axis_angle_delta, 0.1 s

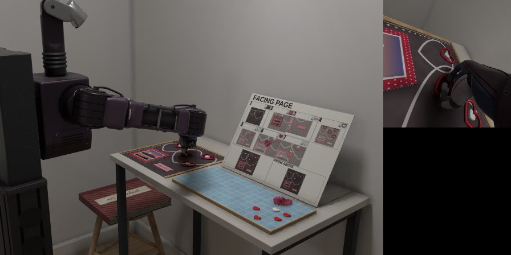R 591 35 3, 2 1 -100, 80 60 2, 16, tips 14 19 90, 14 57 92, 5 37 54, -9 35 48, -18 35 44. Base. Camera -481 -1122 564, 67 69 -27, 72 -69 1

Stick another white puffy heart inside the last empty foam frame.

position: -0.1 -0.1 0.7; rotation: 0.48 -0.85 -0.23 0.1; gripper: 1.4; thumb: 0.1 0.2 0.0; index: 0.0 0.1 0.0; middle: 0.0 0.0 0.4; ring: 0.0 0.0 0.3; little: 0.0 -0.1 0.2
base: 0.0 0.0 0.0
